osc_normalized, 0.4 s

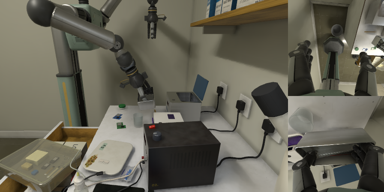R 482 -439 129, 45 18 -87, -2 98 19, 95, tips 0 -60 146, 23 52 147, 0 52 147, -23 52 147. L 517 -26 431, 0 0 -100, 0 -100 0, 126, tips 0 76 145, 23 -74 147, 0 -74 147, -23 -74 147. Camera 481 -1253 427, -2 94 -34, 100 2 0

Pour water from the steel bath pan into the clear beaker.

[-0.008, 0.002, -0.019, 0.030, -0.016, 0.000, -1.00, 0.000, 0.000, 0.000, 0.000, 0.000, 0.000, 0.000, 0.000, 0.000, 0.000, 0.000, 0.000, 0.000, 0.000, 0.000, 0.000, 0.000, 0.000, -1.00, 0.000, 0.000, 0.000, 0.000, 0.000, 0.000, 0.000, 0.000, 0.000, 0.000, 0.000, 0.000]
